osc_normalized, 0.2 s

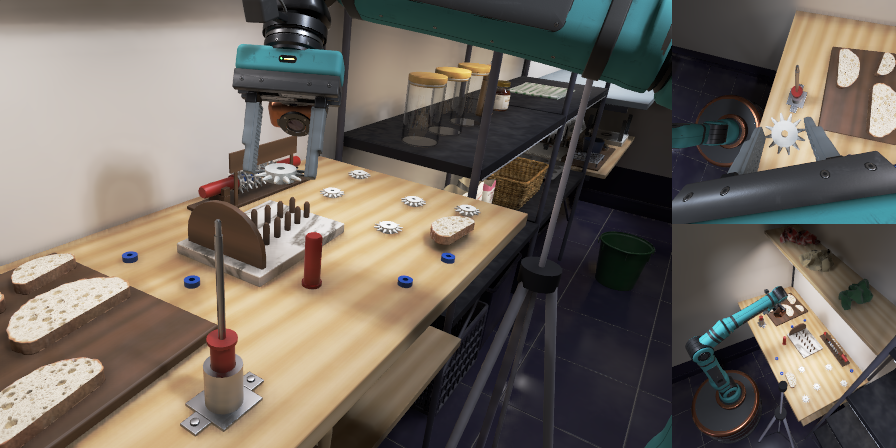R 543 87 250, -14 44 -89, 96 29 0, 55. Base. Camera 287 556 430, 34 -84 -42, -92 -40 6

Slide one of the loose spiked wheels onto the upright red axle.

[0.015, 0.248, 0.032, 0.002, -0.009, 0.019, 0.18, 0.000, 0.000, 0.000]
